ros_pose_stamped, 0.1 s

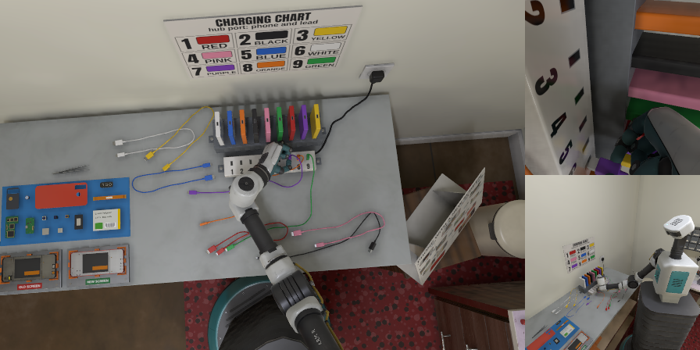R 525 -414 879, -37 -74 -57, 89 -45 1, 5, tips 19 33 106, 18 60 108, 6 45 63, -10 43 56, -22 41 51. Base. Camera 346 -205 2091, 15 -8 -99, -54 -84 -1
pose: {position: {x: 0.5251, y: -0.4137, z: 0.8786}, orientation: {x: 0.757, y: 0.460, z: -0.392, w: 0.248}}
gripper: {position: 0.0045}
thumb: {thumb_x: 0.0186, thumb_y: 0.0329, thumb_z: 0.1061}
index: {index_x: 0.0180, index_y: 0.0597, index_z: 0.1082}
middle: {middle_x: 0.0061, middle_y: 0.0453, middle_z: 0.0625}
ring: {ring_x: -0.0101, ring_y: 0.0434, ring_z: 0.0556}
little: {little_x: -0.0218, little_y: 0.0415, little_z: 0.0507}
base: {forward: 0.0000, left: 0.0000, turn_left: 0.000}

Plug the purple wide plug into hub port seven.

pose: {position: {x: 0.5246, y: -0.4140, z: 0.8760}, orientation: {x: 0.757, y: 0.460, z: -0.392, w: 0.248}}
gripper: {position: 0.0000}
thumb: {thumb_x: 0.0181, thumb_y: 0.0370, thumb_z: 0.1041}
index: {index_x: 0.0190, index_y: 0.0536, index_z: 0.1051}
middle: {middle_x: 0.0061, middle_y: 0.0445, middle_z: 0.0631}
ring: {ring_x: -0.0101, ring_y: 0.0431, ring_z: 0.0555}
little: {little_x: -0.0214, little_y: 0.0415, little_z: 0.0507}
base: {forward: 0.0000, left: -0.0001, turn_left: 0.000}
